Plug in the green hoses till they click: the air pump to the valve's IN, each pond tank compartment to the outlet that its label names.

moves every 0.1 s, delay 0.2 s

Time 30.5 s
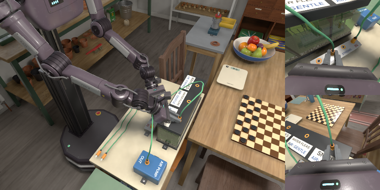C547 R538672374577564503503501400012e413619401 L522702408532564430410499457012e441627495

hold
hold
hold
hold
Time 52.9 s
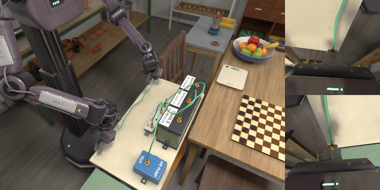C547 R447704353473588461582500442011e387618373 L519701475518589542408500540012e461621520

R504491508511510491500 L511479494485490505500
R505493510511510490500 L511478494486490504500
R505494512510511489500 L513477493486489503500
R506495514510511489500 L514476493486488502500
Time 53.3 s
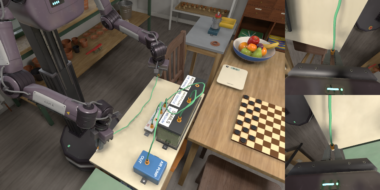C547 R449700356482596481572500430011e382622379 L523692472506597522403500526012e452625515

R507496517509512489500 L516474493487488501500
R507496520508513489500 L517473493487488501500
R507497524508512489500 L519472492488487501500
R508497527507512489500 L521470492489486500500
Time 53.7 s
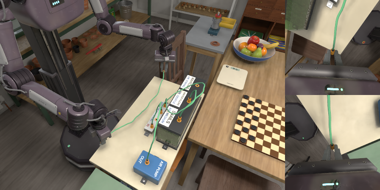C547 R452698362497600497558499418011e378624385 L530681468500600502400500509012e448626503

R508495532506513489500 L524468491490485499500
R507493537506512489500 L526467489491484498500
R509489540505510488500 L530466485492483498500
R513485540505508486500 L533467481492484498500
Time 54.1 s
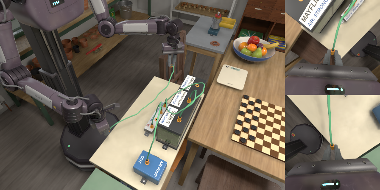C547 R456696377516598507539500408011e368626395 L542666463503599483401500483012e454623488

R521483536506506485500 L536472475490485496500
R530483530506505484500 L538479470488487495500
R541487523505505483500 L537487467487489494500
R549493517505505483500 L534495466486491492500
